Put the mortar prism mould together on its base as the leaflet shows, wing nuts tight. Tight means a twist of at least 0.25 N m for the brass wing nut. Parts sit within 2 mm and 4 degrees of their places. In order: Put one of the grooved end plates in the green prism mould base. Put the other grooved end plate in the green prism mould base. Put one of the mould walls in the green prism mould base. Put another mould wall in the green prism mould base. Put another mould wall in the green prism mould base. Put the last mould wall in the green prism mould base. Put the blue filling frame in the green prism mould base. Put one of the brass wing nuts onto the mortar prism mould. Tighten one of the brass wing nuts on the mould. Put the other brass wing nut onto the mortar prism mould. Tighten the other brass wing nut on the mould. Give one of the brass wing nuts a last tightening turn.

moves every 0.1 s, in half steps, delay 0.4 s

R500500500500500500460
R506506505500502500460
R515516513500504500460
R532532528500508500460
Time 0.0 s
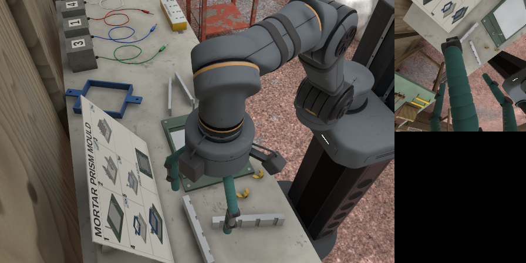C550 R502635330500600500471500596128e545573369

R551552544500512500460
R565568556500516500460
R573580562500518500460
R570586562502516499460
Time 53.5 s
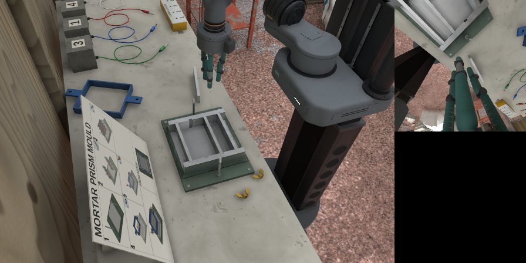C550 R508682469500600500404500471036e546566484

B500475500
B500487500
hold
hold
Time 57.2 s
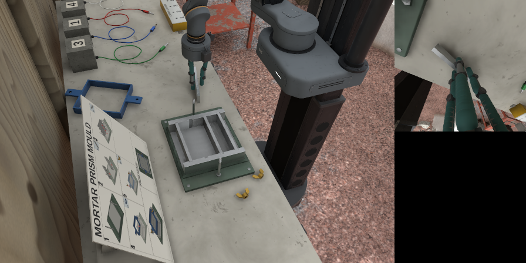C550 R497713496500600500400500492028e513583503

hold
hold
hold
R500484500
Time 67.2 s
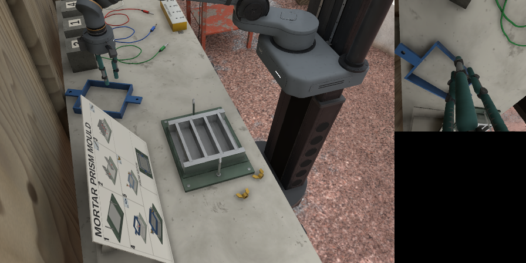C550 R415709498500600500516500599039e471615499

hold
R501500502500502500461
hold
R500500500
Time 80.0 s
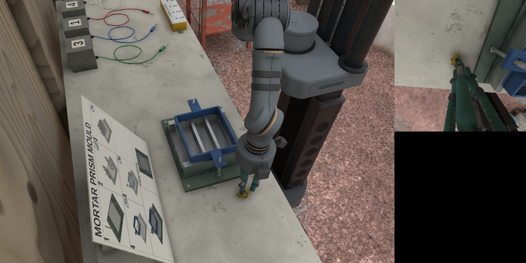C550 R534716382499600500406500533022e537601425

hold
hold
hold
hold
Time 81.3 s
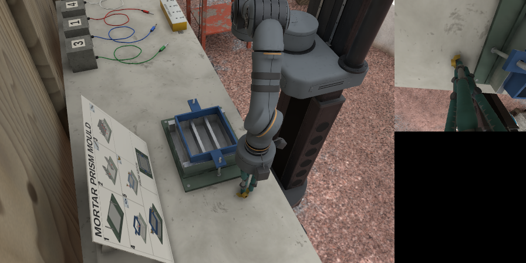C550 R534715382499600499406500533011e537601425

R496496501544460544500
R494498502538460546500
R494500499535460549500
R494500502533462550500
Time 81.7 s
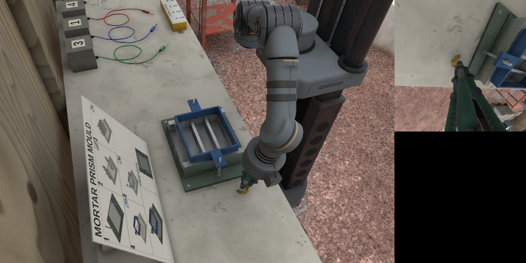C550 R532710382484596521403481513011e543602413

R495504504528464549500
R497508502520468543500
R497514502512480526500
R498518501506492511500
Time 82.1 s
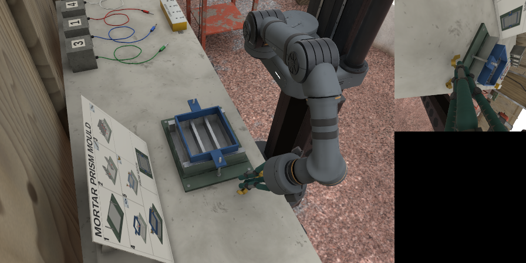C550 R531709382447576537415453476011e562613398

R498512501
hold
hold
R500502500500500500512
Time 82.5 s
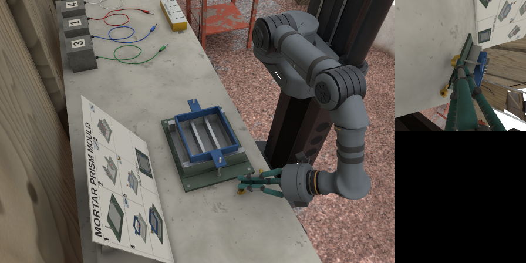C550 R531711383421551533439437451011e578626392

R500502500
hold
hold
R500498500
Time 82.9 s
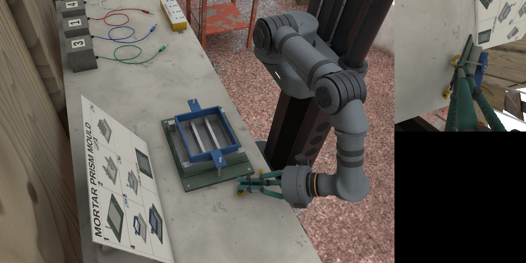C550 R530712383420550533440437450011e578628392

R503486498
R508474497498498497500
R508472494493490480500
R507474492488484461520
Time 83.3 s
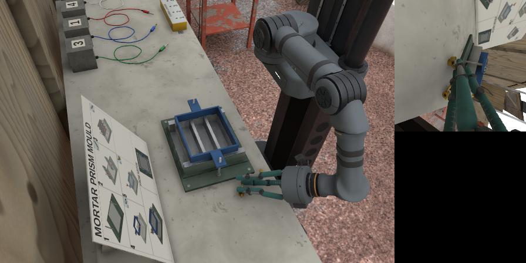C550 R530712383420550533440437450024e578629392

R504480492484480447500e426390582
R501490489484476437500
R501494489488474431500
R502496486489472430500
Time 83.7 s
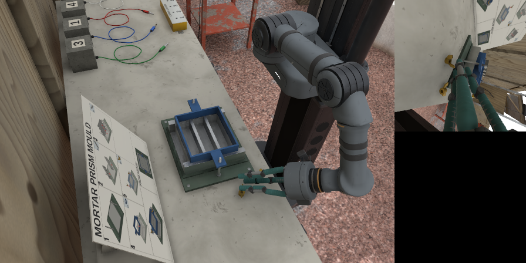C550 R532708382422555529439439450024e577621395

R501496484493474432500
R498496484496476435500
R498498484498480448500
R499500488499486466500
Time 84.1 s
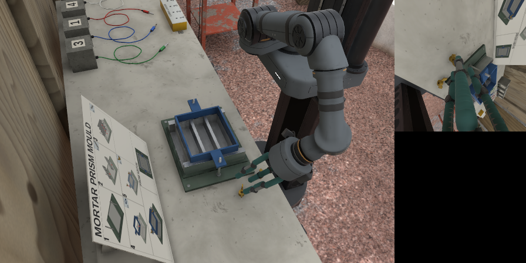C550 R532705380450586510426464443044e559599413

R501500494498494481500
R500500497500498493500
hold
R500502500
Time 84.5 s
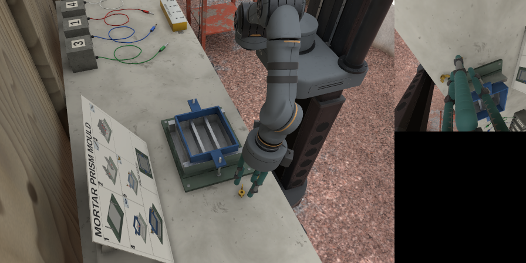C550 R532704377492600500428494431044e540591421

hold
hold
R496510505500494500490
R492524509500490500500
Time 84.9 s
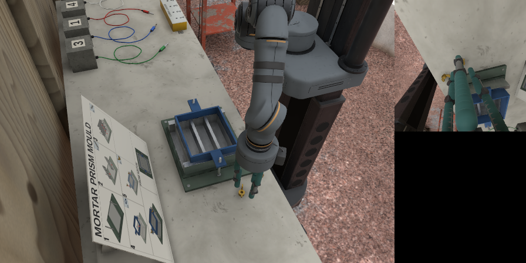C550 R532704376500600500430500429044e536592421

R489536511500488500500
R489544509500488500500
R494542505
R498532501
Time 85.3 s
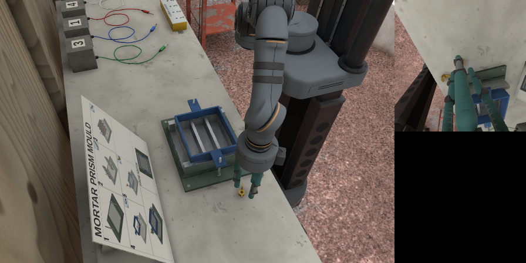C550 R532705376500600500431500427043e536592421

R500516500
hold
R500500500
R500500500500500500466
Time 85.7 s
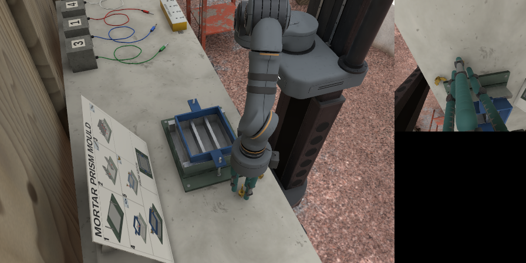C550 R530714378500600500437500423034e535597418

hold
hold
hold
hold
hold
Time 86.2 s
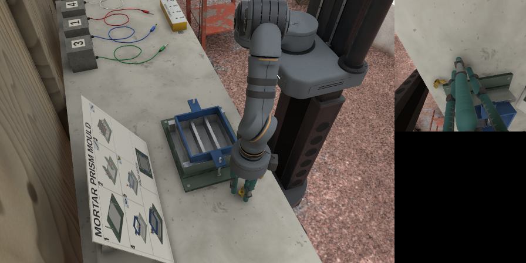C550 R530716378500600500437500423034e535598418

hold
hold
hold
hold
hold
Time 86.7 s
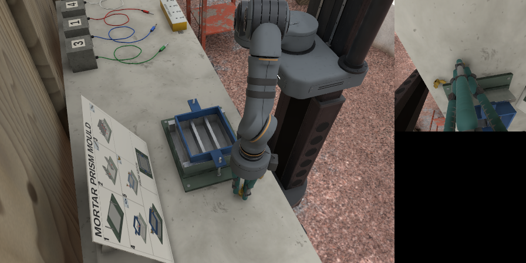C550 R530716378500600500437500423020e535598418

hold
R500484500
R500464500
R500434500
R500408500
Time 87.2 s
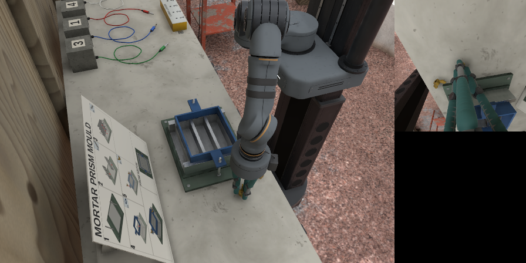C550 R530716378500600500437500423019e535598418

R498388504
R490384510
R463408534
R435442560
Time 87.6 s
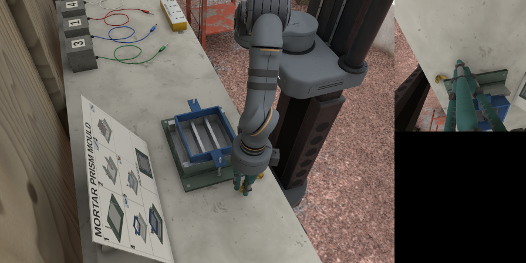C550 R530708378500600499437499423019e535593421

R424482571
R430510564
R460528536
R487532510
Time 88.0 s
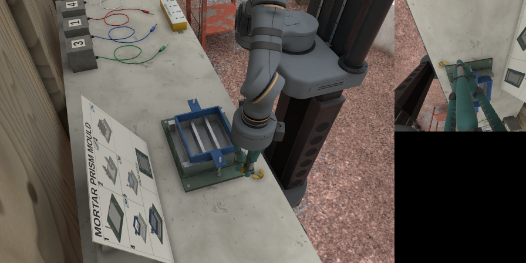C550 R527685381500600499437499423019e534581432

R502522499
hold
hold
hold
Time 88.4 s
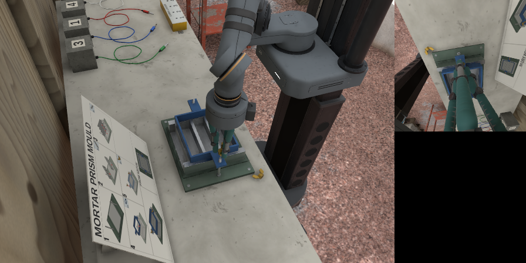C550 R513686394501600500437500423019e527579440

R499502498
R500504497
R502506499
R500506500
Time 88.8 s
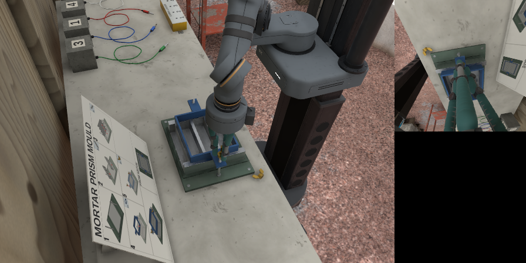C550 R513688394500600500437500423019e527579440

R500508500
R500508500
R500506500
hold
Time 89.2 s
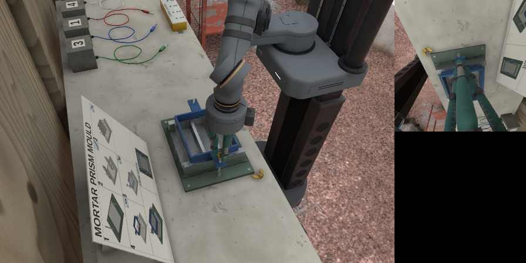C550 R513689394500600500437500423019e527580439

hold
hold
R501504502
R500508500
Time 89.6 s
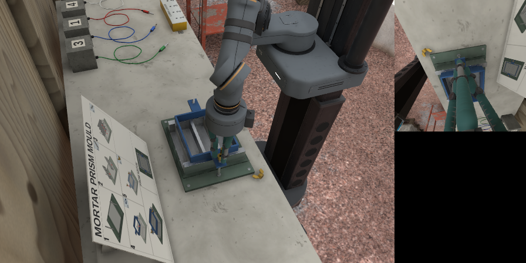C550 R513691394500600500437500423019e527580439

R500512500
R500510500500508500500
R500506500500546500500
R500502500500586500500
R500502500500606500500e499504506
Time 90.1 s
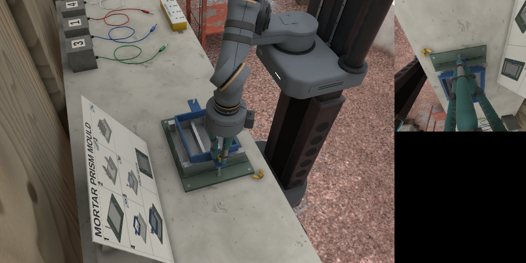C550 R513692393500600500437500423019e527581438

R500502500500604500500
R501500502499566498500
R501500502499524498500
hold
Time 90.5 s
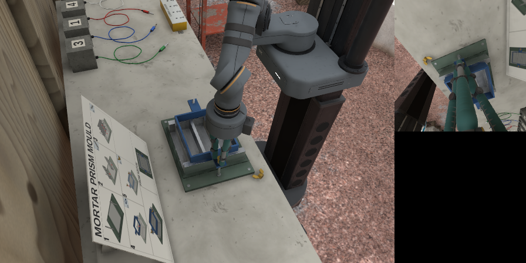C550 R513693393500600500415500448019e527581437

hold
R501500502500500500525
hold
hold
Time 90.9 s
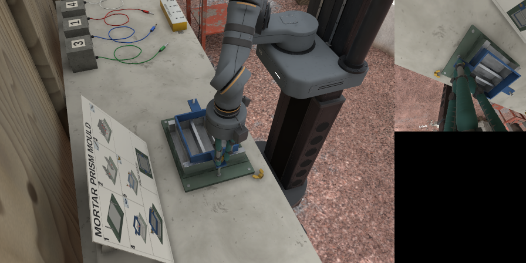C550 R513693393500600500400500495019e526582438

hold
hold
hold
hold
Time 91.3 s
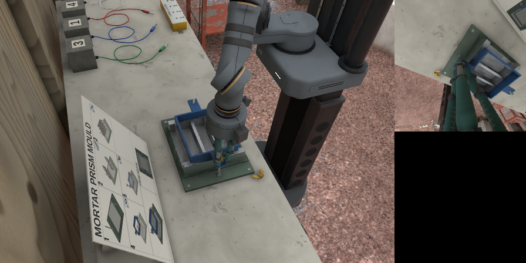C550 R514693393499600500400499495027e527582438

R503492510
R504486522
R486490521
R469496509
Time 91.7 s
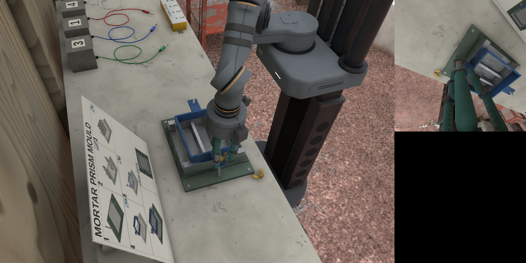C550 R513693393500600500400500495044e526582438

R472500473
R495502444
R523502457
R541500488
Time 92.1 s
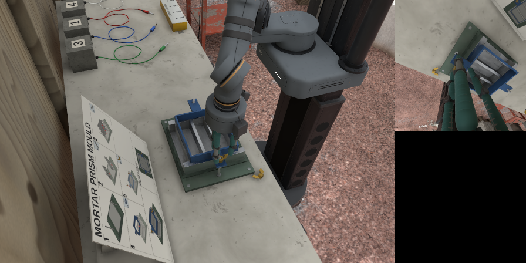C550 R512691397499600500400499495044e526580441

R541500524
R528498537
R491498537
R455500530
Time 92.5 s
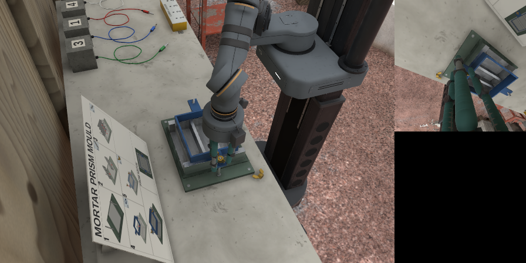C550 R513691390500600501400500495044e526583436

R453502501
R474502469
R501500452
R517500457
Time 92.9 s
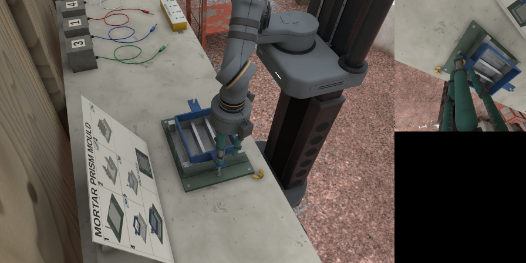C550 R515691396499600500400499495044e528580440

R539500488
R548500529
R520500543
R484500538
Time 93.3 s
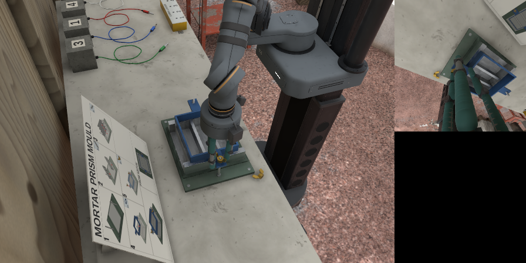C550 R511691391500600501400500495044e525582437

R459500519
R454502505
R472500471
R500500444
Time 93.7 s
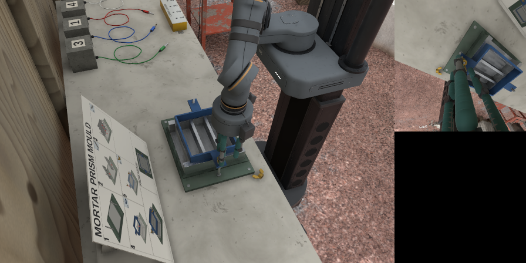C550 R516691395499600500400499495044e529580439

R526500458
R544500494
R539498528
R524498537
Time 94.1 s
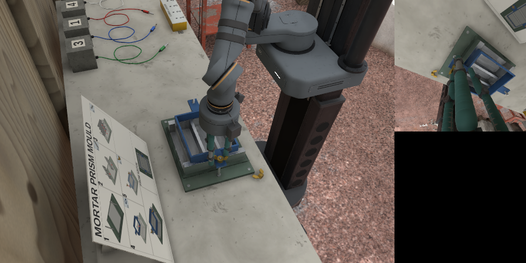C550 R509691393500600500400500495044e525581439

R485500537
R450502531
R453500498
R478500464
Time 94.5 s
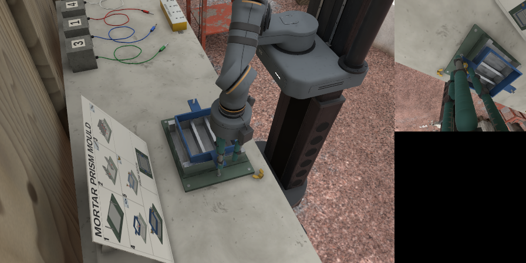C550 R517691393499600500400499495044e528581437

R505500451
R520500460
R539500495
R548500529
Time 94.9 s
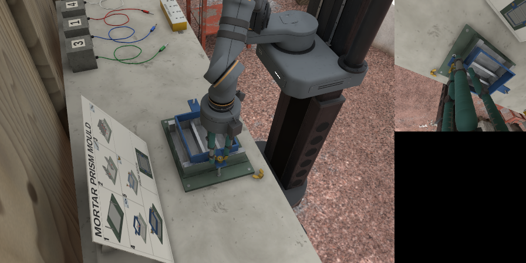C550 R510691395500600500400500495044e525580440

R517500542
R476500538
R456500518
R457502500
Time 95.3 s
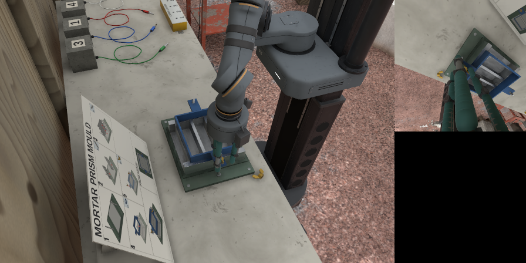C550 R515691391499600500400499495044e527582435

R477502467
R502500443
R529500462
R546500500
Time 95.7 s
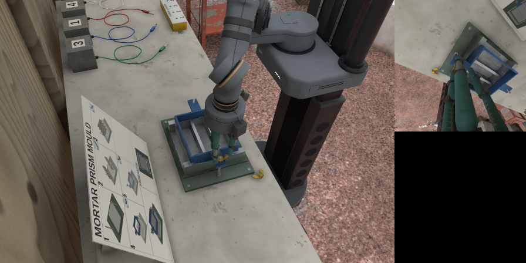C550 R510691396500600500400500495044e525580440

R536498530
R518498539e506494534
R480500536e487496533
R449500526
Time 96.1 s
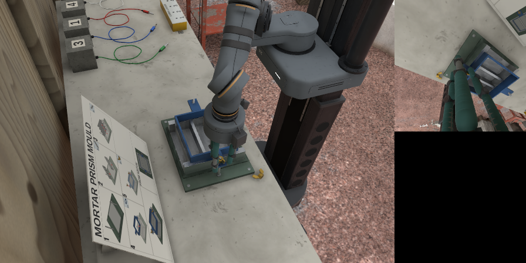C550 R513692390500600501400500495044e526582435

R457500493
R482500456
R511502451
R524502466
